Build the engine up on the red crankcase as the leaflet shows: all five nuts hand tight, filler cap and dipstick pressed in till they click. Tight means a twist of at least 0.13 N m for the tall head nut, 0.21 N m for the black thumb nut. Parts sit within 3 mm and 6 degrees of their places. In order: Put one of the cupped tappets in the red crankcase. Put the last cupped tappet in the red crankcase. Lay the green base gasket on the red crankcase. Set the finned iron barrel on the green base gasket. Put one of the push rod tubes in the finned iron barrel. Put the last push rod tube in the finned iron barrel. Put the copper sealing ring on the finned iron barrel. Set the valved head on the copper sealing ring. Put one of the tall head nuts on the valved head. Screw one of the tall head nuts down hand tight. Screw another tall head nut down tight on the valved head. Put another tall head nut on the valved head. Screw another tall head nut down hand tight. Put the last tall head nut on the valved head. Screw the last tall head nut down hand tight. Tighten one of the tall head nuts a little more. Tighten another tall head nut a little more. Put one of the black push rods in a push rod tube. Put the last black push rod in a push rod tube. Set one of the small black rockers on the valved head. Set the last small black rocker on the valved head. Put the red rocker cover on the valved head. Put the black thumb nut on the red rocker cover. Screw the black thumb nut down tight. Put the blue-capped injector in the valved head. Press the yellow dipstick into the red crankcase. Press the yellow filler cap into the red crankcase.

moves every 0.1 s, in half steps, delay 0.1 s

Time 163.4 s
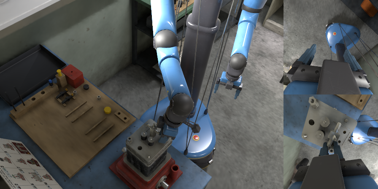C551 R533748398479598503511499599022e536691475 L621791491500600500406500535094e646708563

R571498485
R556496497
R513500514
R459502519
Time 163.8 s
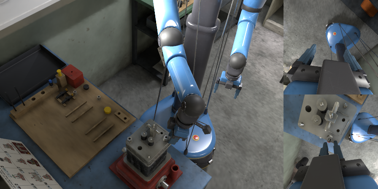C551 R543748398479598503511499599021e540689474 L622791491500600500406500535094e646708563

R425500515
R443498502
R489498487
R542498479
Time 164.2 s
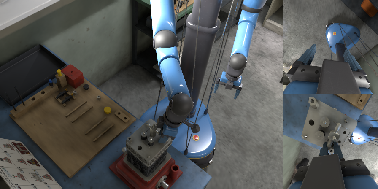C551 R533748398480598503511500599021e536694477 L621791491500600500406500535094e647708563

R574498484
R556498495
R513500514
R458502521
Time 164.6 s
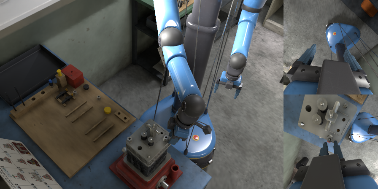C551 R543748398479598503511499599021e540691476 L622791491499600500406499535094e647708563

R424500517
R443500502
R489500487
R542496479
